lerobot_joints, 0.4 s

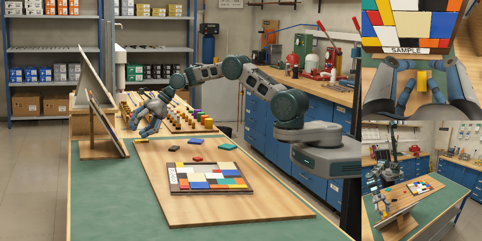R joints -8 60 55 59 -37 32 112, 736 -337 69, 64 0 -77, -54 -71 -45, 51, tips 0 -35 157, 35 0 158, 0 35 157, -35 0 157. Torso joints 576. Base. Camera 1061 1698 563, -24 -95 -22, -97 24 1
{"j1.pos": -8.2, "j2.pos": 59.8, "j3.pos": 55.0, "j4.pos": 59.5, "j5.pos": -36.8, "j6.pos": 32.2, "j7.pos": 112.3, "grip.pos": 32, "thumb_x.pos": 0.0, "thumb_y.pos": -35.3, "thumb_z.pos": 157.2, "index_x.pos": 35.3, "index_y.pos": 0.0, "index_z.pos": 157.5, "middle_x.pos": 0.0, "middle_y.pos": 35.1, "middle_z.pos": 157.4, "ring_x.pos": -35.4, "ring_y.pos": 0.0, "ring_z.pos": 157.3, "t1.pos": 576.3, "forward.pos": 0.0, "left.pos": 0.0, "turn_left.pos": 0.0}

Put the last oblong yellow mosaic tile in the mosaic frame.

{"j1.pos": -8.5, "j2.pos": 60.1, "j3.pos": 56.7, "j4.pos": 60.1, "j5.pos": -36.0, "j6.pos": 30.3, "j7.pos": 110.7, "grip.pos": 32, "thumb_x.pos": 0.0, "thumb_y.pos": -35.3, "thumb_z.pos": 157.0, "index_x.pos": 35.7, "index_y.pos": 0.0, "index_z.pos": 157.6, "middle_x.pos": 0.0, "middle_y.pos": 35.4, "middle_z.pos": 157.5, "ring_x.pos": -35.8, "ring_y.pos": 0.0, "ring_z.pos": 157.4, "t1.pos": 576.3, "forward.pos": 0.0, "left.pos": 0.0, "turn_left.pos": 0.0}
